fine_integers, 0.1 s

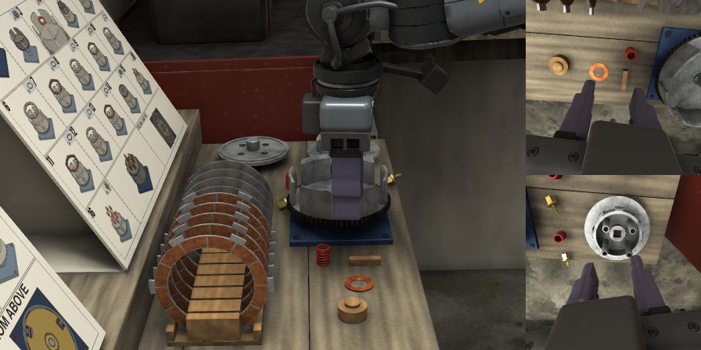R 410 -250 121, 0 0 -100, 26 -97 0, 40. L 434 77 95, 0 0 -100, -11 -99 0, 42. Base. Camera 472 873 468, 6 -92 -40, -100 -5 -5
41023,-24977,12073,-31133,-4041,25,3980,43430,7684,9482,31340,-1722,35,4238,0,0,0

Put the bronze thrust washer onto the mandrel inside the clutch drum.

41025,-24990,12077,-31141,-4043,19,3980,42665,9423,6204,31387,-374,29,4238,2,0,0
